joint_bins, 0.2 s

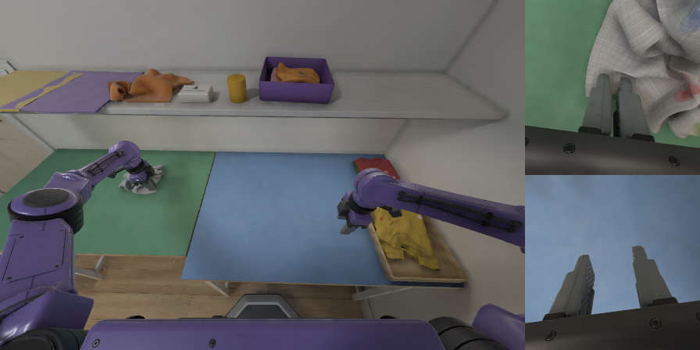R joints 123 74 47 132 -64 -90 -3, 376 -271 112, 0 0 -100, -100 9 0, 42. L joints 86 45 60 40 -44 -80 -61, 602 506 14, 1 1 -100, 97 24 1, 10. Torso joints 710. Base. Head 0 50. Camera 127 0 662, 64 0 -77, 0 -100 0

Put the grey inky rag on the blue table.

128 128 128 128 128 128 128 114 127 127 128 126 129 127 127 13 128 128 128 128 128 128
